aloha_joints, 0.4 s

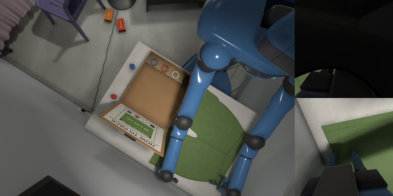R joints 2 54 38 0 -93 104, 713 -236 15, 0 0 -100, -96 28 0, 45. L joints -6 55 38 0 -93 80, 711 149 15, 0 0 -100, 96 -28 0, 46. Torso joints 556. Base. Camera 380 -441 1445, -5 -1 -100, -27 96 0
[-0.105, 0.954, 0.659, 0.001, -1.615, 1.390, 0.49, 0.033, 0.947, 0.672, 0.001, -1.619, 1.821, 0.48, 0.556, 0.000, 0.000, 0.000]

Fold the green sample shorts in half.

[-0.103, 0.922, 0.709, 0.001, -1.633, 1.388, 0.38, 0.031, 0.929, 0.693, -0.002, -1.630, 1.823, 0.37, 0.556, 0.000, 0.000, 0.000]
